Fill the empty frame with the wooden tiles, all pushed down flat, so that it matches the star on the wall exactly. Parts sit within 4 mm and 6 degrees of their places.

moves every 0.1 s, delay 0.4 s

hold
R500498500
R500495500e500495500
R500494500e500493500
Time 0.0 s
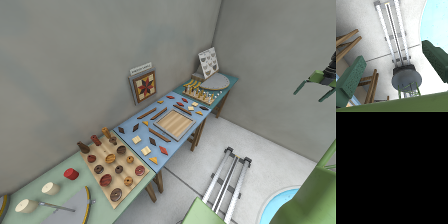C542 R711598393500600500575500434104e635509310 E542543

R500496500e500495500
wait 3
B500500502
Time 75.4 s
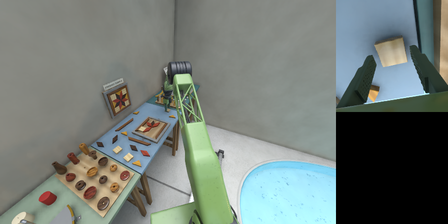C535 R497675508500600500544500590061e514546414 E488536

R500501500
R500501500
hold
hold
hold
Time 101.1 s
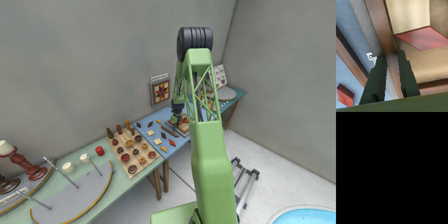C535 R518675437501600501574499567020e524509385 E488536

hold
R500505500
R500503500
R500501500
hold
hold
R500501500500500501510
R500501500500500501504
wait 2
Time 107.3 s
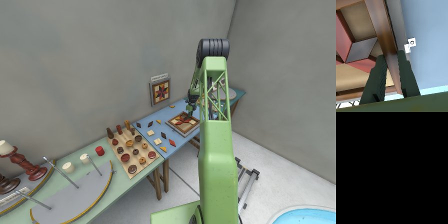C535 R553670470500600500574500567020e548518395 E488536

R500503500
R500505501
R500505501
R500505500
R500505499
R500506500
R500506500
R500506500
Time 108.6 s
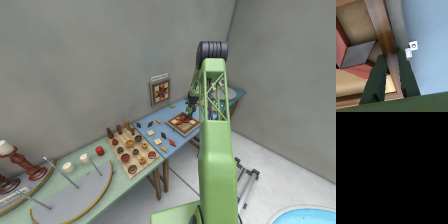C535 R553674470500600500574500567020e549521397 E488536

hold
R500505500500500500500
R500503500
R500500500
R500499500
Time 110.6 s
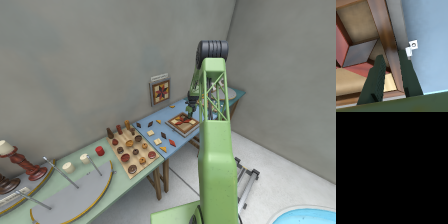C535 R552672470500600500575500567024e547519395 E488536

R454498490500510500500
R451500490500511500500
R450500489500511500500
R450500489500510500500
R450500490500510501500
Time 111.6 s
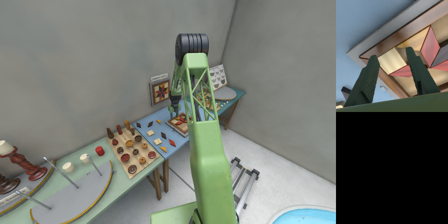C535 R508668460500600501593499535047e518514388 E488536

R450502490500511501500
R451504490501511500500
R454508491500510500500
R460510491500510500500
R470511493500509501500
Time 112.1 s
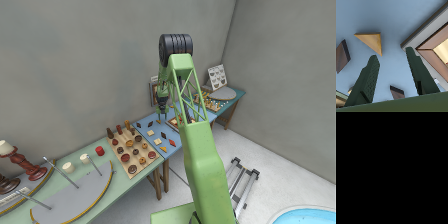C535 R481668454500600500599500516047e501515385 E488536

R478510495500507501500
R487507498500505500500
R493503498
R497501499
hold
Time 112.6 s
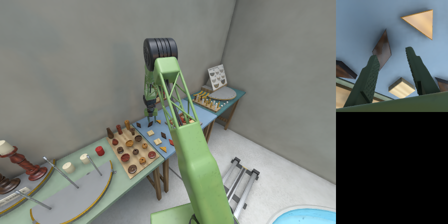C535 R459673450501600500600499497047e488519384 E488536

hold
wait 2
R501505500
R501510500
R500510500
R500506499500500500479
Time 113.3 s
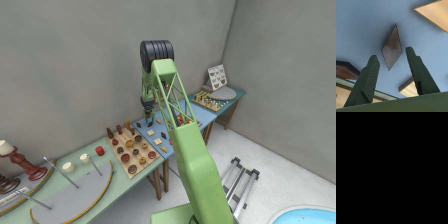C535 R457674449501600500600499494047e486520384 E488536

R500503500
R500502500
R500501500
hold
hold
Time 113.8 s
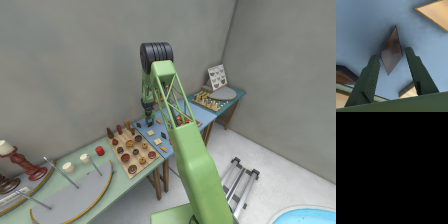C535 R457678449501600500600499494035e485522386 E488536

hold
R500501500500500500490
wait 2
R500494500
R501488500
R503482500
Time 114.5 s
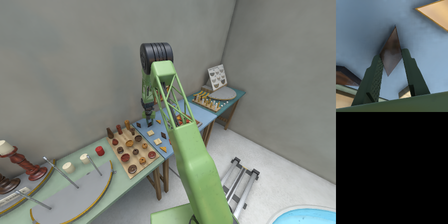C535 R457678449501600500600499494034e485522386 E488536

R507482499
R515481498
R523483498
R532488497
R539492497
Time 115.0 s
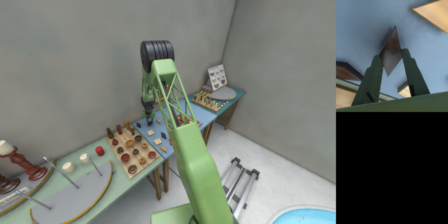C535 R458672449501600500600499494033e488518383 E488536

R545495496
R549499495
R550500495
R550500495500499500500
R550500495
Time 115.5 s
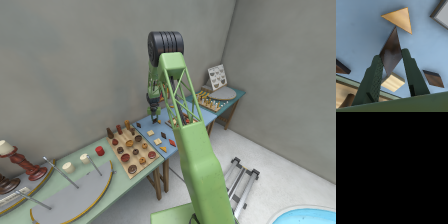C535 R474665447500600500600500494033e500511380 E488536

R550500495
R549501496
R549502495
R546504496
R540506496
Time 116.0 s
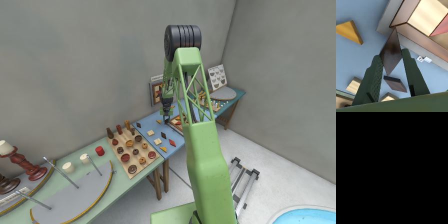C535 R501665445500600500600500495033e517507380 E488536

R531507497
R523506498
R514505498
R507503499
R503501500
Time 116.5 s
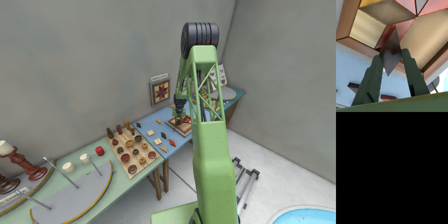C535 R525667442500600500600500495033e531506382 E488536

hold
hold
hold
R499501500
R499502500
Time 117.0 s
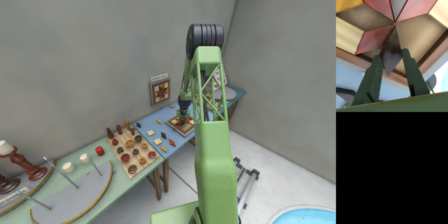C535 R531669442500600500600500495033e534507383 E488536

R500504500
R500505500
R500505500
R500505500
R500505500
R500506500
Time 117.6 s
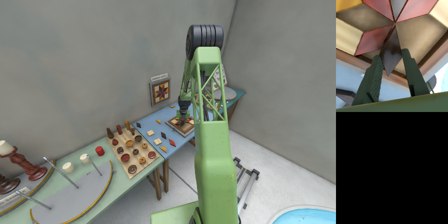C535 R531671442500600500600500495033e533508384 E488536

R500506500
R500506500
R500505500
R500503500
hold
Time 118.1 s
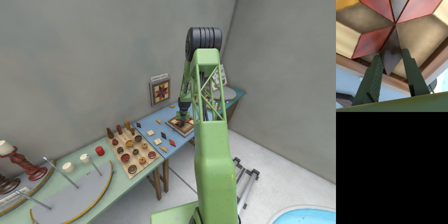C535 R531674442500600500600500495033e533509386 E488536

hold
R500500500
hold
hold
hold
R500500500500500500510
R500500500500500500505
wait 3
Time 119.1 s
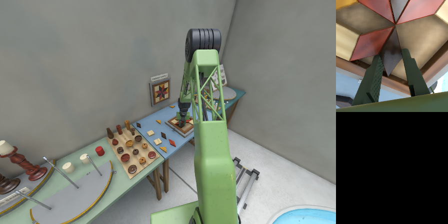C535 R531675442500600500600500495036e533510386 E488536

R500497500
R500494500
R498491499500499500500
R495490497
R489489493500498500500
R483489489500496500508
R475492485500495500500
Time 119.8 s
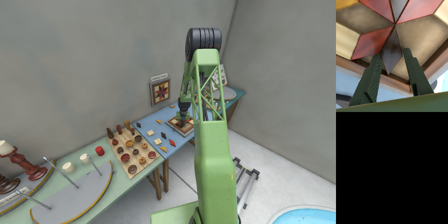C535 R530673442500600500600500495039e533508385 E488536

R468495480500495500500
R464498477500495500500
R461499476500495500500
R460502476499495500500
R460504475499495500500
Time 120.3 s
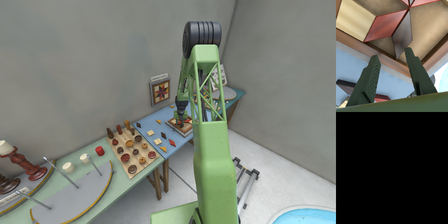C535 R521668436500600500600500502047e526504379 E488536

R464507477500495501500
R467510479500495501500
R474511484500495500500
R481510488500496500500
R489507492
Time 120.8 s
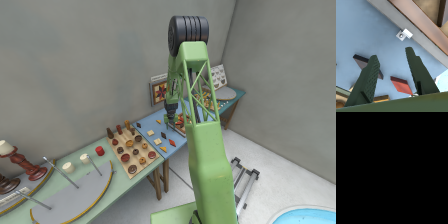C535 R500669423501600500599499511047e511502373 E488536

R494504496499499500500
R497502499
hold
hold
hold
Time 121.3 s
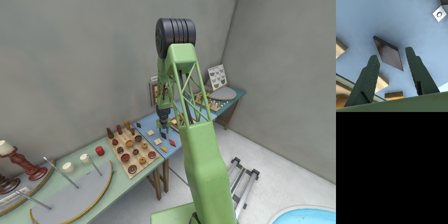C535 R489674416501600500598499518047e503504373 E488536

R500505500
R500509500
R500509500
R500506500500500500479
R500504500
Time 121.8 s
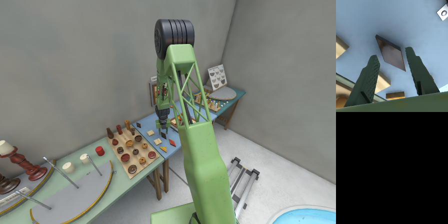C535 R489675416501600500598499518047e503505374 E488536

hold
hold
hold
hold
R500500500
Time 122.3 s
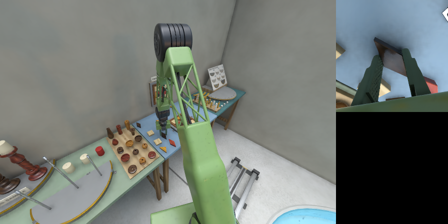C535 R489678416501600500598499518034e502507377 E488536

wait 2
R500494500
R500487500
R502482502500498500500
R505482506500497500500
R510482512500494500500
R516483519500491500500
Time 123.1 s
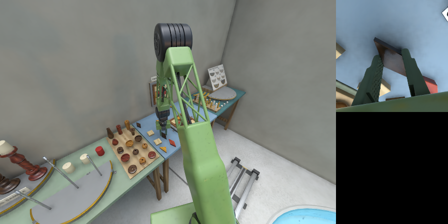C535 R489676416501600500598499518034e503505374 E488536

R522488527500489500500
R527492533500488500500
R531496539500488500500
R533499541500488500500
R534502542501488500500
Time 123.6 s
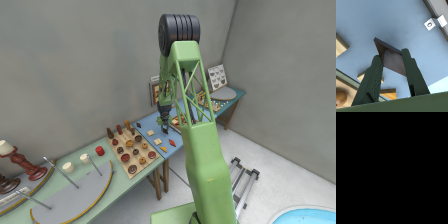C535 R494667422501600500596500529034e510501372 E488536

R533503541501488500500
R531505538501487500500
R527507534500488500500
R521506527500489500500
R515506519501491499500
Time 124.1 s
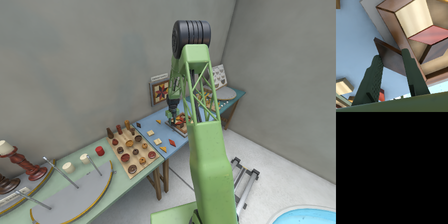C535 R512665444500600500587500550034e523507382 E488536

R510504511501494499500
R505503506
R502502503500499500500
hold
hold
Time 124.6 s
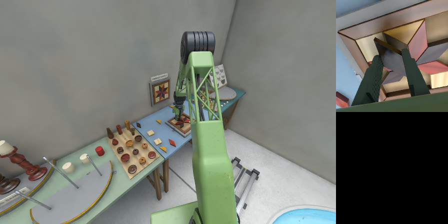C535 R523669458500600500575500566034e529513389 E488536

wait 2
R499501499
R499503499
R500505500
R500505500
R500505500
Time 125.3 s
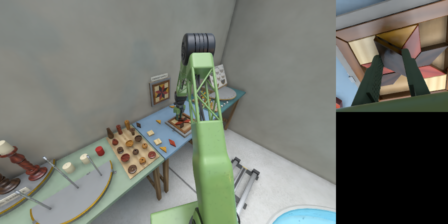C535 R524669459500600500574500568034e530514390 E488536

R500504500
R500505500
R500504500
hold
R500500500500500500510
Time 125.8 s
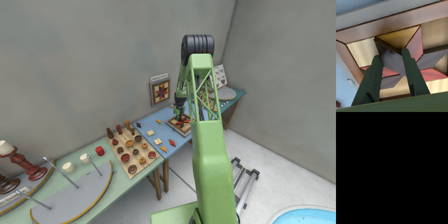C535 R524672459500600500574500568034e530515392 E488536

R500500499500500500504
hold
R500500500
hold
hold
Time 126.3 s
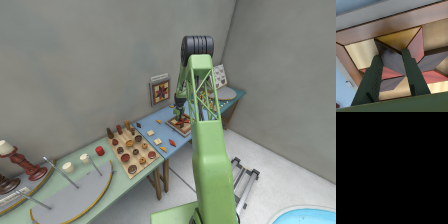C535 R524673459500600500574500568044e529516392 E488536

R500500500500500500475
hold
hold
hold
R500501500
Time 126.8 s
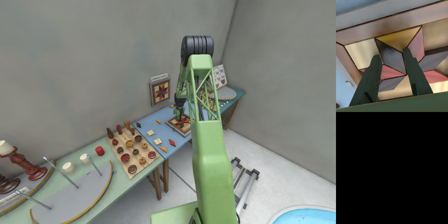C535 R524673459500600500574500568031e529516392 E488536

R500503500
R500505500
R500505500
R500504500
hold
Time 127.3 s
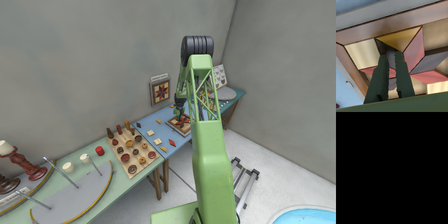C535 R524674459500600500574500568013e529516392 E488536

hold
R500499500
R500495499
R499490497
R498488493500499500500
R496488485500497500500
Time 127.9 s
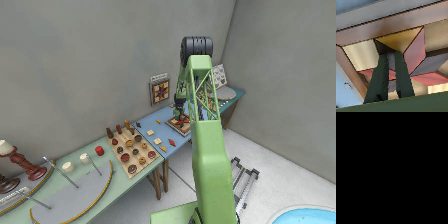C535 R524674459500600500574500568013e529517393 E488536

R494489476500496500534
R492492467500495500500
R490495460500495500500
R489498453500494500500
R487499450500494500500
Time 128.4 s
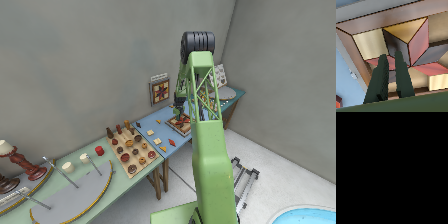C535 R522669453500600500571500570016e528511387 E488536

R487500449499494500500
R487500449499495500500
R487502449499495500500
R488504449499494500500
R489507453499494500500
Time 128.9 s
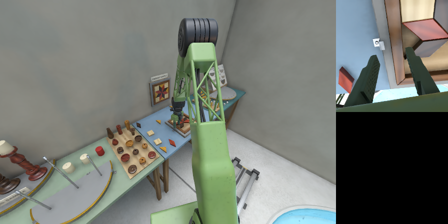C535 R516668428500600501563499578047e524501375 E488536

R490510459500494500500
R491510467500495500500
R494509476499496500500
R497507486
R498505493
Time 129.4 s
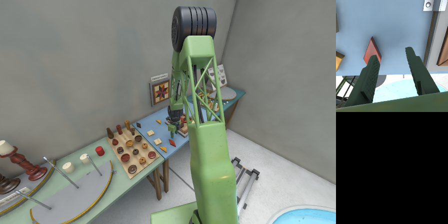C535 R510671402501600501554499584047e517497368 E488536

R499502497500499500500
hold
hold
hold
R500505500
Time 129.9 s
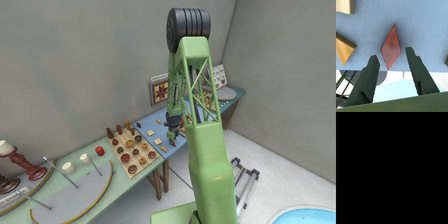C535 R508674394501600500551500586047e514498369 E488536

R500510501
R500510501
R500506500500500500479
R500503500
R500502500
hold
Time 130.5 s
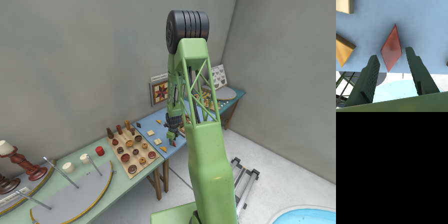C535 R508677395501600500550500586047e513500372 E488536

hold
R500495500
R500488500
R502482503500501501500
R505481507500502500500
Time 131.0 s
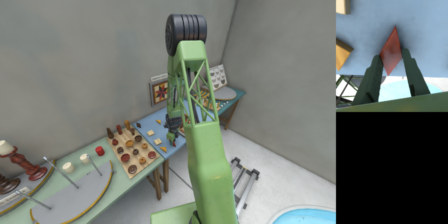C535 R508678395501600500551500586034e513501373 E488536

R510482514500503500500
R514483520500504500500
R520488529500506500500
R524492535500507500500
R528496541500507500500
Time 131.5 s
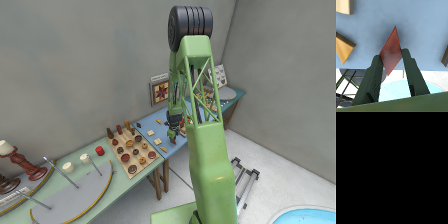C535 R510670397500600500552500585034e518495365 E488536

R530499544500506500500
R531502546500506500500
R531503545501507499500
R529504541501507499500
R525507536501506500500
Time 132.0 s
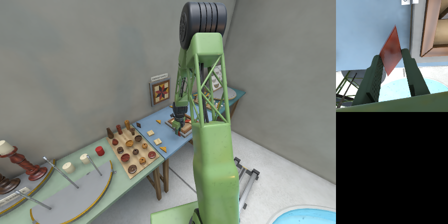C535 R522665415500600500562500579034e529497370 E488536

R519507529501506500500
R514506521501505500500
R508504513500503499500
R505503506
hold
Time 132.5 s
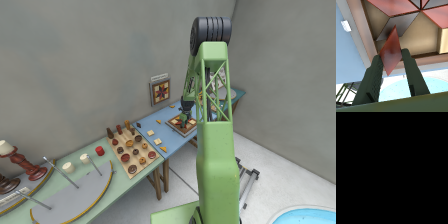C535 R537668437500600500571500571034e539504380 E488536

R501500500
hold
hold
R500500500
R500501500
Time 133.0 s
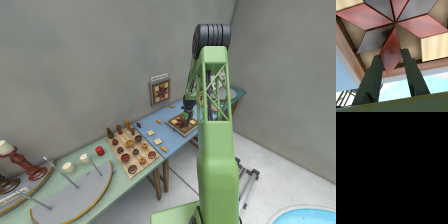C535 R540669442501600500573500568034e540506383 E488536

R500503500
R500505500
R500505500
R500505500
R500505500
R500506500
R500506500
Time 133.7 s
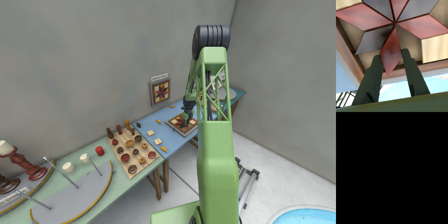C535 R540671442501600500573500568034e540508384 E488536

R500506500
R500506500
R500504500
hold
hold
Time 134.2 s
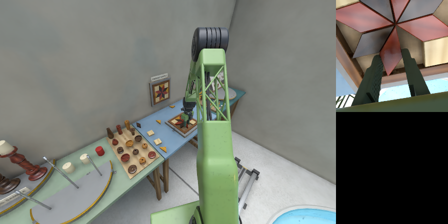C535 R540674442501600500573500568034e540509386 E488536

R500500500
R500500500500500500490
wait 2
R500500500500500500510
R500500500500500500505
hold
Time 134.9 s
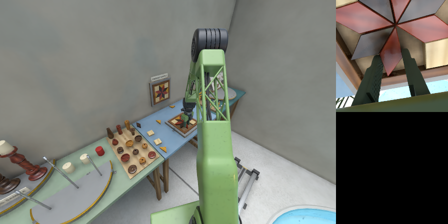C535 R540675442501600500573500568033e540510386 E488536

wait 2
R500497500
R499494500
R497491500
R493490501
R486489501500498501500
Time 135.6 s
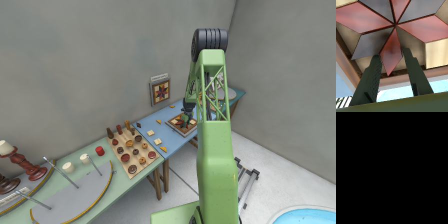C535 R540675442501600500573500568039e540510386 E488536

R477490501500497501508
R467492501500496500500
R459495502500496500500
R454498502500496500500
R451500502500496500500
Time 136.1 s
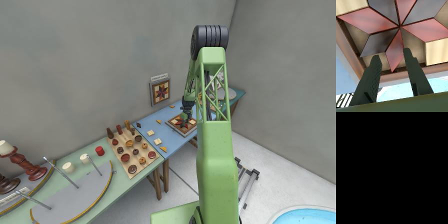C535 R536669442500600500572500569039e536507383 E488536

R448500502500496500500
R448500502500495500500
R449500502500495500500
R449500502500496501500
R449500502500496501500
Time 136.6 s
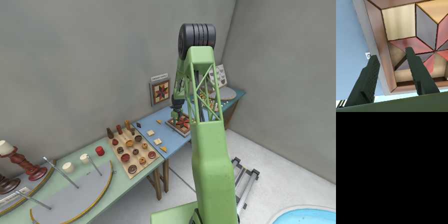C535 R512668443500600500567500574047e520507382 E488536

R449500502500496500500
R448501502500496500500
R449500502500495501500
R449500502500495501500
R449500502501496500500
